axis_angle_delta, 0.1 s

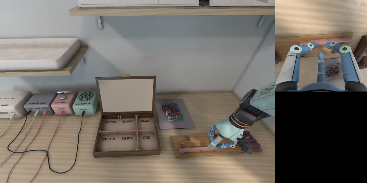R 320 -179 860, 2 20 -98, 55 81 18, 27, tips 0 -21 147, 19 11 147, -19 11 147. Base. Head -8 40. Camera 68 198 1407, 76 -11 -64, -14 -99 0

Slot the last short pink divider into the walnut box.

position: 0.1 0.0 -1.0; rotation: 0.14 0.99 0.00 0.5; gripper: 2.7; thumb: 0.0 0.0 0.0; index: 0.0 0.0 0.0; middle: 0.0 0.0 0.0
base: 0.0 0.0 0.0
head: 0.0 -0.1
